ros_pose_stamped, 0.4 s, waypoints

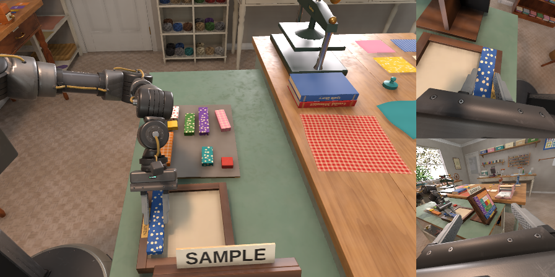R 429 -382 292, 76 65 -7, 65 -75 12, 110. L 520 103 71, 17 -68 -72, -97 -24 0, 36. Base. Camera 708 -221 681, -13 71 -69, 98 17 0
right_pose: {position: {x: 0.4288, y: -0.3819, z: 0.2923}, orientation: {x: -0.669, y: -0.296, z: -0.653, w: 0.198}}
right_gripper: {position: 0.1100}
left_pose: {position: {x: 0.5202, y: 0.1032, z: 0.0712}, orientation: {x: 0.729, y: -0.572, z: 0.295, w: 0.232}}
left_gripper: {position: 0.0363}
base: {forward: 0.0000, left: 0.0000, turn_left: 0.000}

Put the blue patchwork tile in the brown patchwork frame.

right_pose: {position: {x: 0.4285, y: -0.3819, z: 0.2925}, orientation: {x: -0.669, y: -0.296, z: -0.653, w: 0.198}}
left_pose: {position: {x: 0.5198, y: 0.1023, z: 0.0646}, orientation: {x: 0.733, y: -0.567, z: 0.297, w: 0.230}}
left_gripper: {position: 0.0000}
base: {forward: 0.0001, left: 0.0000, turn_left: 0.000}
